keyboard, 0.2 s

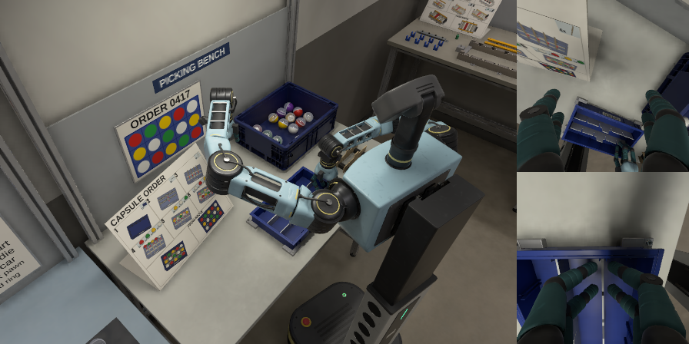R 256 1110 974, 1 100 -2, 75 -2 -66, 13, tips 19 -15 131, 19 14 131, -19 14 131, -19 -14 131. L -116 911 983, 0 100 0, 29 0 96, 112, tips 18 66 131, 19 -66 131, -19 -66 131, -19 66 131. Base. Camera 1160, 0 72 69, 100 0 0

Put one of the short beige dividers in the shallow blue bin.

R> d24 r17 w16
